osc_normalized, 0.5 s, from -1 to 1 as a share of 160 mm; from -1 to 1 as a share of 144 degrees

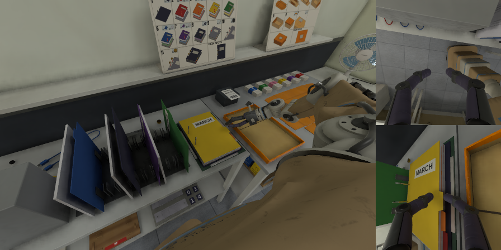R 377 -552 53, 59 51 -63, -16 -69 -71, 20, tips 0 -18 146, 0 18 147. L 318 409 348, 0 0 -100, 0 -100 0, 30, tips 0 24 146, 0 -23 147. Base. Head -37 46. Camera 82 -49 606, 56 -41 -72, -60 -80 0

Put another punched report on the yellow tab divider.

[0.025, 0.087, 0.336, -0.022, 0.001, -0.001, 0.69, 0.000, 0.000, 0.000, 0.000, 0.000, 0.000, -0.002, 0.000, 0.000, 0.000, 0.000, 0.000, 0.52, 0.000, 0.000, 0.000, 0.000, 0.000, 0.000, 0.000, 0.000, 0.000, 0.000, 0.000]
